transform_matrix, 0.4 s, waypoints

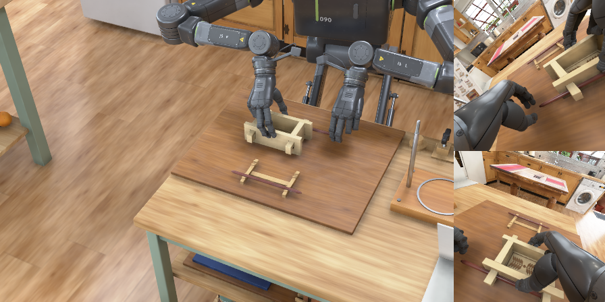R 479 -89 67, 6 37 -93, 99 -17 0, 77, tips 15 0 124, 24 93 125, 6 93 125, -10 40 66, -22 39 59. L 459 77 47, 14 -2 -99, -99 6 -14, 16, tips 15 -31 125, 24 -63 126, 7 -62 126, -10 -41 65, -22 -39 60. Base. Camera 1876 313 1251, -70 -28 -66, -32 95 -6
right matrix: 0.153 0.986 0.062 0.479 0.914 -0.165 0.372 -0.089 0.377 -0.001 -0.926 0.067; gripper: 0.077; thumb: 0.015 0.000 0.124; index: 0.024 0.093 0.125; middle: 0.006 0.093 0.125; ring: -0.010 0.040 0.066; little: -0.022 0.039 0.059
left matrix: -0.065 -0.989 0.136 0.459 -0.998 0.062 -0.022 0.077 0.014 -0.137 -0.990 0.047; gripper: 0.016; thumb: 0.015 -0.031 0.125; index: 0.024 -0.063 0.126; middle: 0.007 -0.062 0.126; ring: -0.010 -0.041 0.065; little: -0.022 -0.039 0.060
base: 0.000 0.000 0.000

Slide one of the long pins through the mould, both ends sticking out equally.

right matrix: 0.153 0.986 0.063 0.479 0.913 -0.165 0.372 -0.089 0.377 0.000 -0.926 0.068; gripper: 0.063; thumb: 0.016 0.019 0.124; index: 0.023 0.083 0.126; middle: 0.006 0.085 0.125; little: -0.021 0.039 0.059
left matrix: -0.153 -0.979 0.133 0.446 -0.988 0.152 -0.021 0.077 0.000 -0.134 -0.991 0.045; thumb: 0.015 -0.032 0.125; ring: -0.010 -0.041 0.066; little: -0.021 -0.039 0.060
